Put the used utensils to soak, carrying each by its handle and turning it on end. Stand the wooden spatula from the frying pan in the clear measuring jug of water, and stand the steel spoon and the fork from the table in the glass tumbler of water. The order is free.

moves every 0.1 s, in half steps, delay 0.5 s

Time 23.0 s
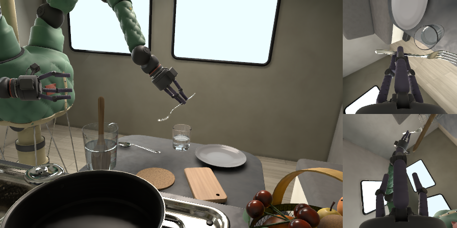C517 R419550467596500528498600508072e350465430 L523564505576565499443566451015e433464551

L508492503
L502496504500500497500
hold
hold
hold
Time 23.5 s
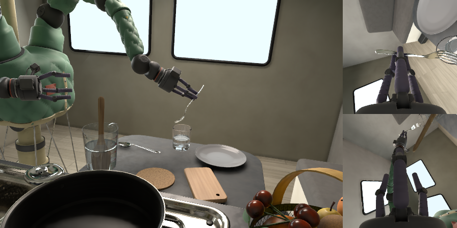C517 R419550467596500528498600508072e350465430 L531560504589546502462576447015e433471548

L500512500
L502528501
L502554501
L500570503e518564486
L498578503
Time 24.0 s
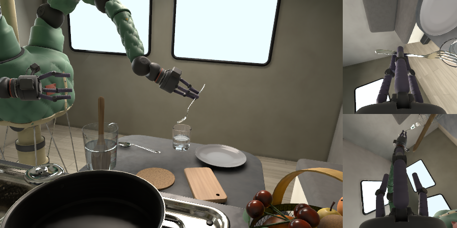C517 R419550467596500528498600508072e350465430 L532560504590544502464576447015e433472548

L498572503
L498554503
L498540503
L497528500
L496522502
